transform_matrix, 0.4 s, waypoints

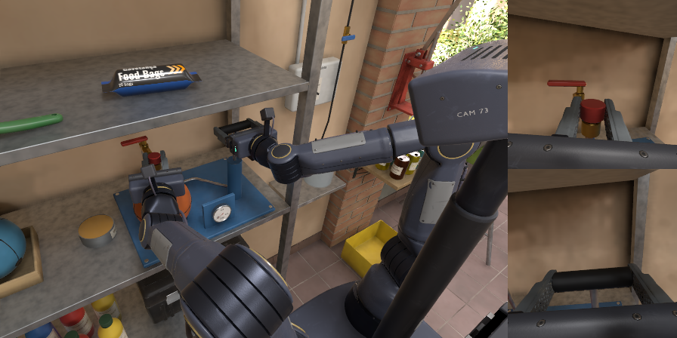R 521 30 1235, 100 0 -9, 0 -100 0, 90. L 522 249 1211, 96 -27 9, -27 -96 0, 28. Camera -113 394 1650, 66 -45 -60, -54 -84 4
right matrix: 0.093 -0.001 0.996 0.521 -0.001 -1.000 -0.001 0.030 0.996 0.000 -0.093 1.235; gripper: 0.090
left matrix: -0.087 -0.269 0.959 0.522 0.025 -0.963 -0.268 0.249 0.996 0.001 0.091 1.211; gripper: 0.028

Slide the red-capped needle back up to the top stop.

right matrix: 0.085 -0.002 0.996 0.521 0.000 -1.000 -0.002 0.030 0.996 0.000 -0.085 1.237; gripper: 0.110
left matrix: -0.084 -0.267 0.960 0.523 0.024 -0.964 -0.266 0.249 0.996 0.001 0.087 1.227; gripper: 0.000
